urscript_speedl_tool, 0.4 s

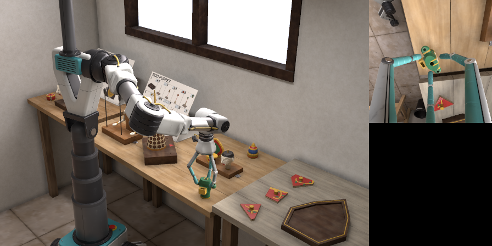R 88 1022 1642, 0 100 0, 100 0 9, 58, tips 0 -36 199, 31 18 200, -30 18 200. Base. Camera 1104, 0 42 91, 100 0 0

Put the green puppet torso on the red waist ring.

speedl(in_tool([0.003, 0.004, -0.001, 0.00, 0.00, 0.00]), a=5)
rq_move(170)
set_thumb([0.000, 0.000, 0.000])
set_index([0.000, 0.000, 0.000])
set_middle([0.000, 0.000, 0.000])
set_base([0.000, 0.000, 0.000])
